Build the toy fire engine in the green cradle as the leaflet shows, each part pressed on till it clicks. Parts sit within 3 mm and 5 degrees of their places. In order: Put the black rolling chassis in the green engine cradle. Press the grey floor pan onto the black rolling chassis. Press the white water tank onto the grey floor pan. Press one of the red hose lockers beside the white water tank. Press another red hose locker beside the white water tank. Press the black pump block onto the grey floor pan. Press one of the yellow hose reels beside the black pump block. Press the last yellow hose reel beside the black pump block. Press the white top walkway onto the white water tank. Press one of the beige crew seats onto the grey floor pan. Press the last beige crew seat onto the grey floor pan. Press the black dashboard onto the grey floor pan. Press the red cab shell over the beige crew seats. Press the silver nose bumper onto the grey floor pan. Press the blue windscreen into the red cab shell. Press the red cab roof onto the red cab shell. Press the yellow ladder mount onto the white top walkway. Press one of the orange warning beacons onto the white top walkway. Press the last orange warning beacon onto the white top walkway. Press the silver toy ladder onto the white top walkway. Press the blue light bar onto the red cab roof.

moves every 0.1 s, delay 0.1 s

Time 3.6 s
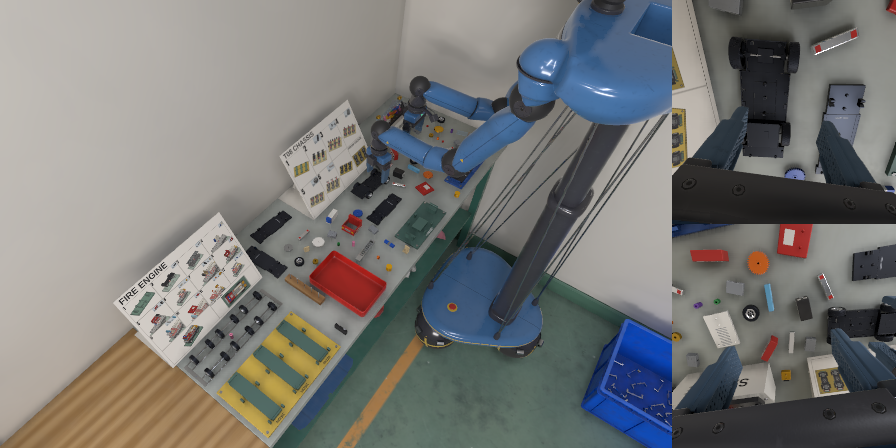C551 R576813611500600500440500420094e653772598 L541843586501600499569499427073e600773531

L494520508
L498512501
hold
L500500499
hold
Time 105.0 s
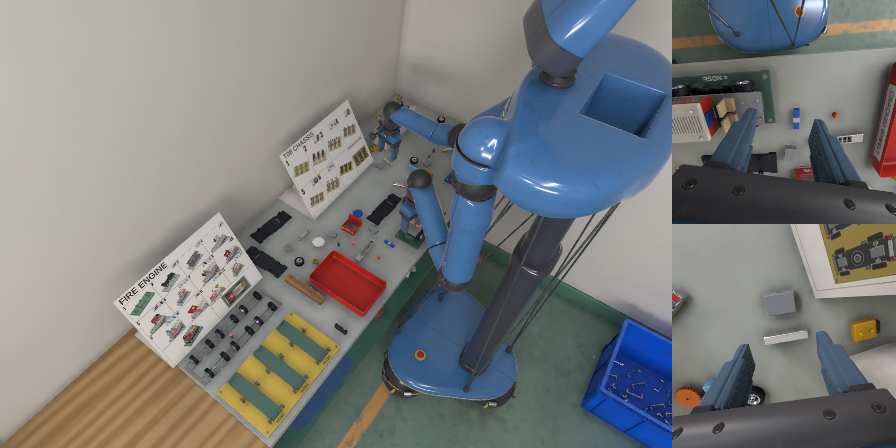C551 R556850623500600500436500577065e612777568 L565828504501600501419501442055e589792431

L467503456500519501500
L467504456499519501500
L467503456499519501500
L466503455499520501500
L466503455499520501500
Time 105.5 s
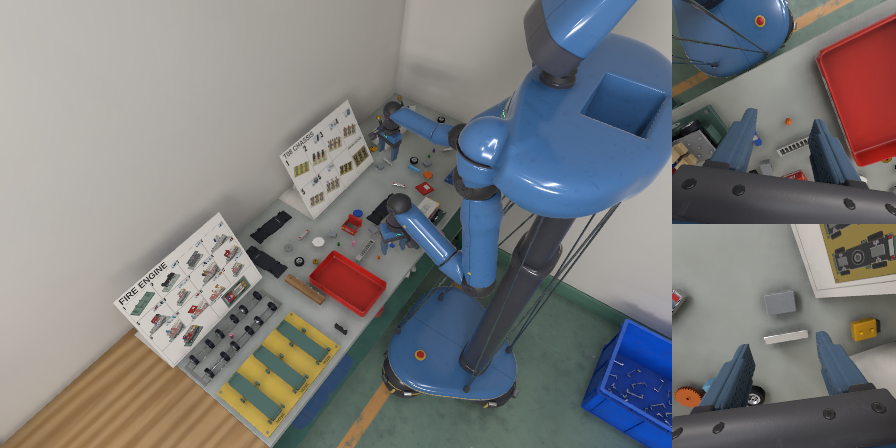C551 R556850623500600500436500577065e612777568 L547829481501600501403501475055e604789428

L467504456499519501500
L467504456499519501500
L466503455499520501500
L466503455499520501500
L466503456499519501500
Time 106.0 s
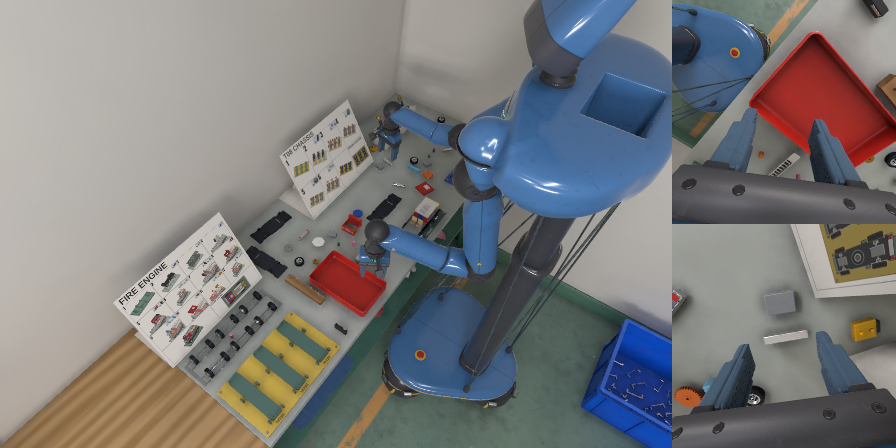C551 R556850623500600500436500577065e612777568 L528831456501600501401500512055e604791442

L467503456499519500500
L467504455499520500500
L467506455499521501500
L469511458499520501500
L477524470499513500500
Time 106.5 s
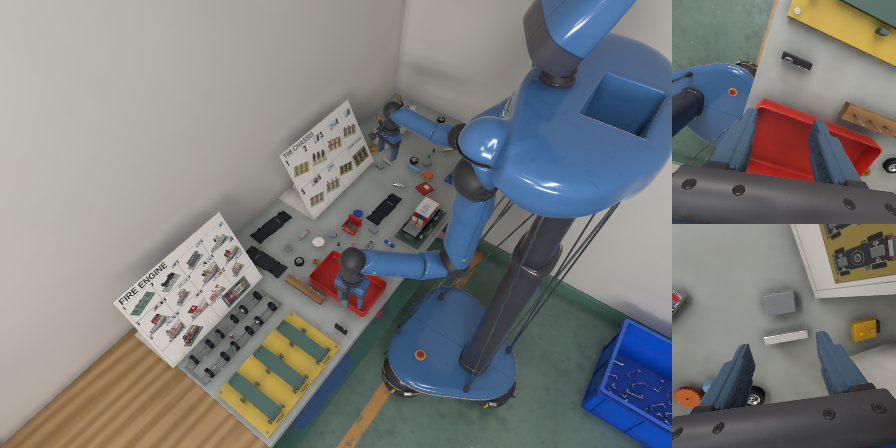C551 R556850623500600500436500577065e612777568 L510833432500600501412500548055e586793446

L487536482499506500500
L495536492
L499528498
L500516500
hold
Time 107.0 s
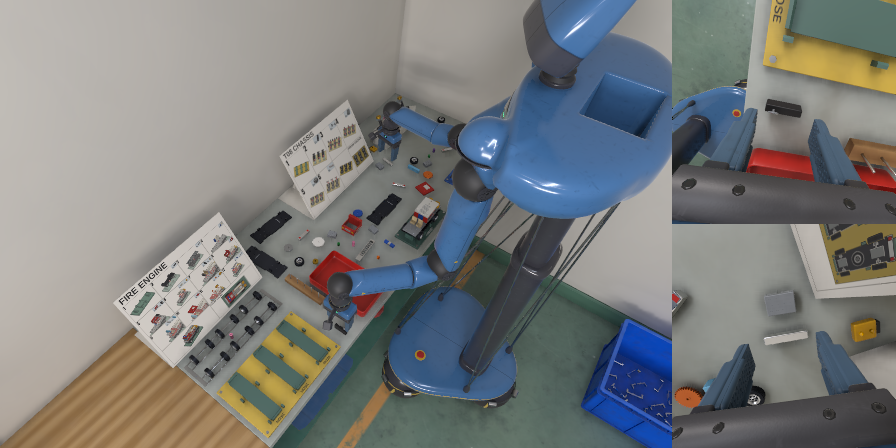C551 R556850623500600500436500577065e612777568 L503848423501600501419500558055e580793444

hold
hold
L500508500500502500500
L500516500500503500500
L501519500
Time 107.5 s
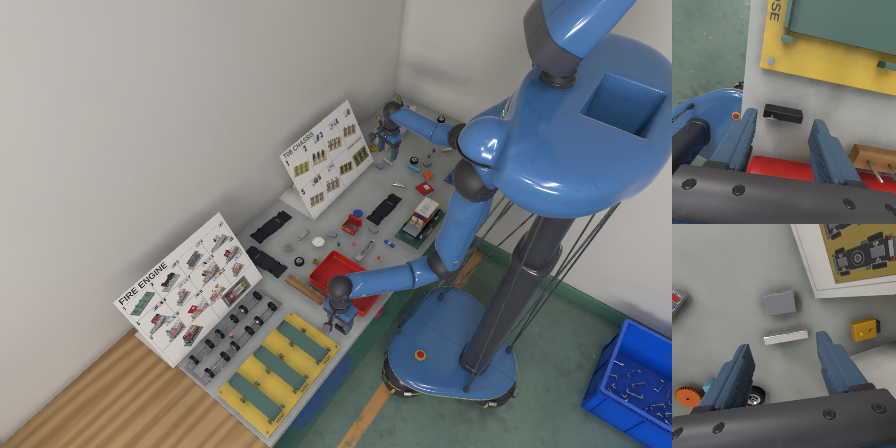C551 R556850623500600500436500577065e612777568 L503852423501600500420500560055e580793444

L500518500
L500515500
L500512500500500501460
L500508500500500501460
L501503500500500500460
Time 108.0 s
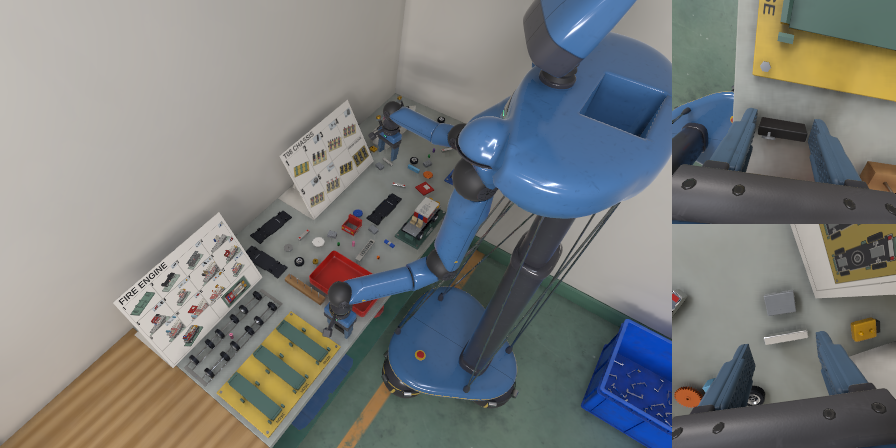C551 R556850623500600500436500577065e612777568 L503861423500600500420500561055e580793444

hold
L500500499500500500460
L500500499500500500490
L500500500500500500490
L500500500500500500490
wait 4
L500485500
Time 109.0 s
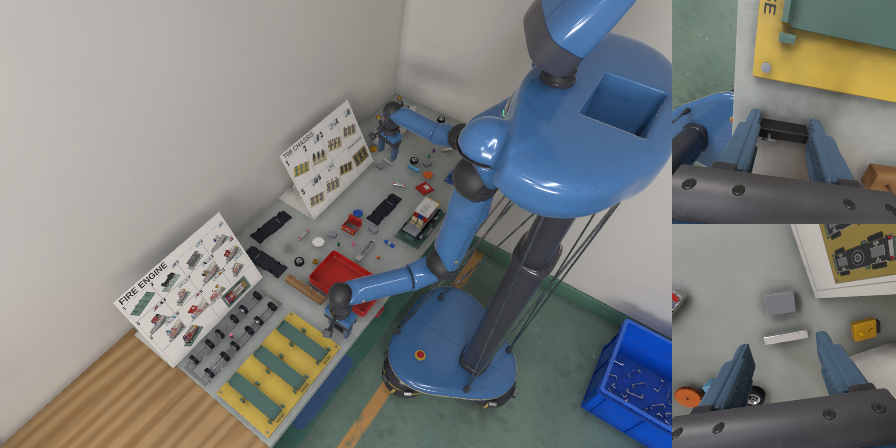C551 R556850623500600500436500577065e612777568 L503861423500600500420500561047e580793444

L500469500
L501457501
L503452504
L512460516
L522472530
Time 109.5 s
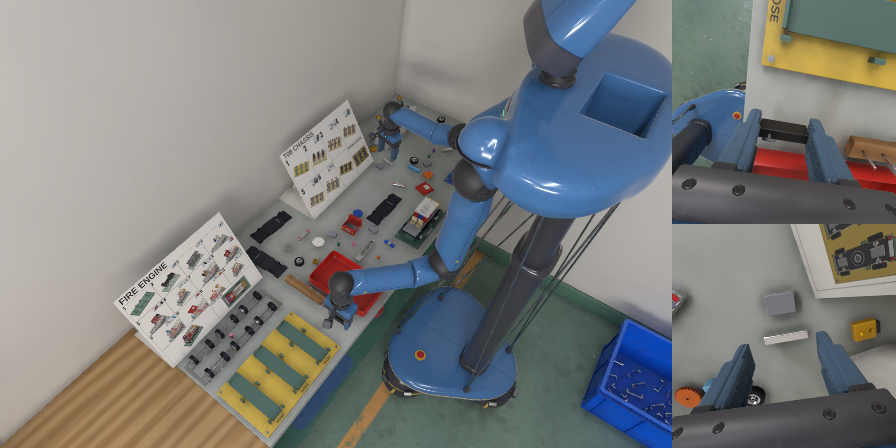C551 R556850623500600500436500577065e612777568 L503844424500600500420500561047e581793444

L528486539
L531497543
L532502545
L532503545
L532503545
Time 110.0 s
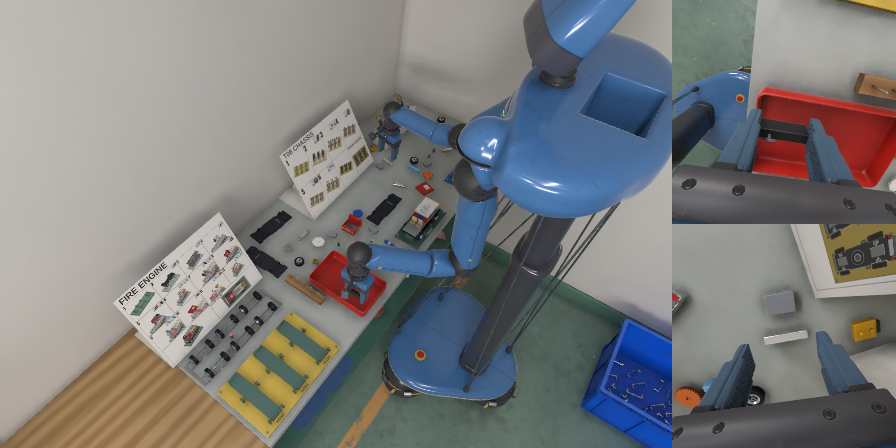C551 R556850623500600500436500577065e612777568 L518837445500600500420500561047e597792445

L532503545
L532503544
L532503544
L532503545
L532503545
